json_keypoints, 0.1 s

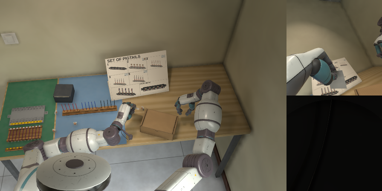R 873 -273 962, -9 1 -100, -3 100 1, 20, tips 21 38 153, 30 78 155, 5 78 154. L 790 27 988, 81 -18 -56, -59 -17 -79, 0, tips 21 -51 151, 26 -64 155, 9 -56 78. Base. Camera -200 -341 2403, 60 19 -78, 31 -95 1
{"right": {"points": [884.1, -273.8, 1081.5, 873.8, -292.6, 961.7, 872.4, -252.7, 962.3], "thumb": [21.4, 37.9, 153.5], "index": [29.6, 78.0, 155.0], "middle": [5.4, 78.3, 154.3]}, "left": {"points": [692.7, 47.9, 1055.7, 783.8, 24.9, 980.3, 795.6, 28.4, 996.1], "thumb": [21.3, -51.3, 151.1], "index": [25.8, -64.4, 154.6], "middle": [9.1, -55.8, 78.2]}, "base": [0.0, 0.0, 0.000]}

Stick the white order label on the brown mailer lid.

{"right": {"points": [883.8, -274.2, 1080.7, 873.5, -292.9, 961.0, 872.1, -253.0, 961.5], "thumb": [21.2, 37.9, 153.5], "index": [29.5, 78.2, 155.0], "middle": [5.5, 77.8, 154.5]}, "left": {"points": [695.0, -10.0, 1048.2, 785.3, -36.4, 973.0, 797.2, -32.6, 988.6], "thumb": [25.5, -74.2, 141.3], "index": [30.6, -35.1, 139.7], "middle": [9.1, -55.4, 78.5]}}
